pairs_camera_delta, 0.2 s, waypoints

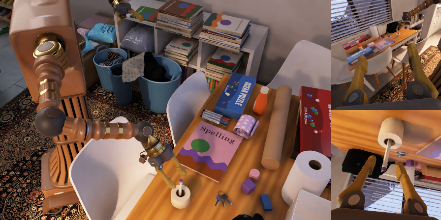R 40 243 1104, 55 81 21, 59 -55 59, 50. L -175 -449 1546, 46 70 -55, -88 28 -38, 100. Camera 1072, -1 -72 -69

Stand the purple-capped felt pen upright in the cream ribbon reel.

R: position x=-23 y=-44 z=-19 rotation rx=+0.0 ry=+0.0 rz=+0.0 | L: position x=+0 y=+0 z=+0 rotation rx=+0.1 ry=+0.0 rz=-0.1
